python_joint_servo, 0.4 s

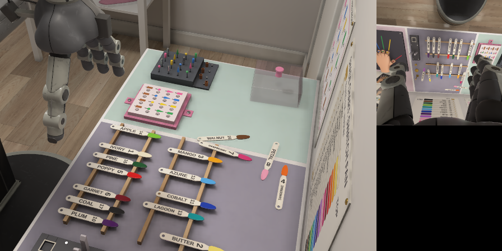R joints 19 14 -10 106 -17 71 -140, 497 -228 274, 0 0 -100, 0 100 0, 152, tips 0 -92 176, 30 90 178, 0 90 178, -30 90 178. Torso joints 759. Base. Camera 810 -741 739, -18 71 -68, 96 26 3
arm.servo_j([0.337, 0.241, -0.168, 1.848, -0.298, 1.243, -2.437])
arm.gripper.move(0.152)
arm.move_thumb(0.000, -0.092, 0.176)
arm.move_index(0.030, 0.090, 0.178)
arm.move_middle(0.000, 0.090, 0.178)
arm.move_ring(-0.030, 0.090, 0.178)
torso.move(0.759)
base.move(0.000, 0.000, 0.000)

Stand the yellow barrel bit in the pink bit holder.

arm.servo_j([0.336, 0.244, -0.168, 1.845, -0.298, 1.244, -2.437])
base.move(0.011, 0.000, 0.000)
